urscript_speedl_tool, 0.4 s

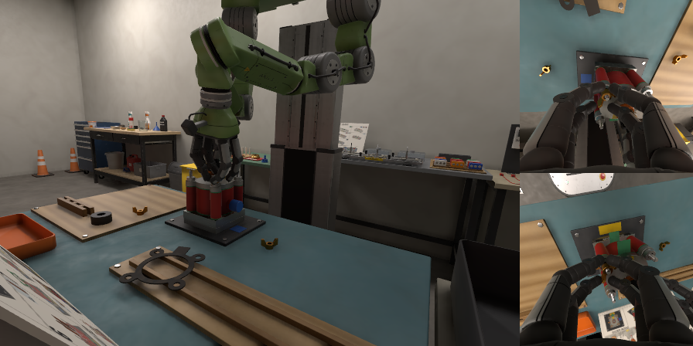R -117 121 679, 5 97 -25, 74 -21 -64, 2, tips 18 -10 147, 18 8 145, -18 10 146, -18 -14 148. L -93 119 559, -5 97 25, -88 -16 45, 4, tips 16 11 147, 18 -9 147, -18 -23 151, -18 10 147. Base. Camera 263, 1 20 98, 100 -3 0

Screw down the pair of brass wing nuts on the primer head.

speedl(in_tool([0.001, 0.000, -0.001, 0.01, 0.00, 0.27]), a=5) # right
rq_move(238) # right
set_thumb([0.000, 0.000, 0.000]) # right
set_index([0.000, 0.007, 0.007]) # right
set_middle([0.000, 0.000, 0.000]) # right
set_ring([0.000, 0.009, -0.004]) # right
speedl(in_tool([0.000, 0.000, 0.000, 0.00, 0.00, 0.00]), a=5) # left
rq_move(244) # left
set_thumb([0.000, 0.000, 0.000]) # left
set_index([0.000, 0.000, 0.000]) # left
set_middle([0.000, 0.017, -0.007]) # left
set_ring([0.000, 0.000, 0.000]) # left
set_base([0.000, 0.000, 0.000])
